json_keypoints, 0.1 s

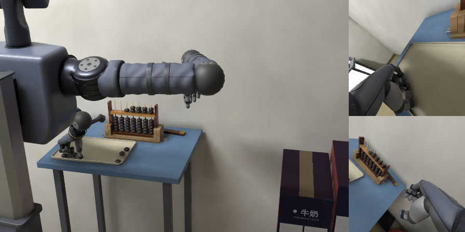R 497 -380 1077, 0 0 -100, 95 30 0, 33, tips 15 23 125, 21 71 125, 4 71 126, -12 72 122, -28 73 109. L 355 52 849, 0 0 -100, -45 -89 0, 15, tips 17 -26 106, 18 -68 107, 7 -44 74, -10 -41 66, -21 -40 59. Camera -1049 -842 1707, 87 29 -39, 31 -95 -2
{"right": {"points": [497.0, -379.9, 1197.2, 471.6, -387.9, 1077.2, 522.4, -371.9, 1077.2], "thumb": [14.7, 22.6, 124.7], "index": [21.0, 70.8, 125.3], "middle": [3.8, 71.0, 125.5], "ring": [-12.0, 72.3, 121.9], "little": [-27.8, 73.3, 109.1]}, "left": {"points": [355.7, 52.3, 968.9, 347.4, 36.9, 848.9, 363.1, 68.1, 848.9], "thumb": [16.9, -26.0, 106.1], "index": [17.5, -67.9, 106.7], "middle": [6.5, -43.8, 73.8], "ring": [-10.2, -40.7, 65.6], "little": [-21.3, -39.5, 59.0]}}

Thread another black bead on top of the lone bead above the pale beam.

{"right": {"points": [497.2, -379.8, 1196.9, 471.8, -387.8, 1076.9, 522.5, -371.8, 1076.8], "thumb": [14.8, 22.6, 124.7], "index": [20.9, 70.9, 125.3], "middle": [3.9, 70.7, 125.4], "ring": [-12.0, 72.4, 121.8], "little": [-27.7, 73.3, 109.1]}, "left": {"points": [355.5, 53.1, 966.4, 347.8, 39.3, 846.4, 361.9, 67.1, 846.3], "thumb": [17.9, -31.0, 106.1], "index": [17.6, -63.9, 107.7], "middle": [6.5, -44.0, 73.7], "little": [-21.0, -39.6, 59.1]}}
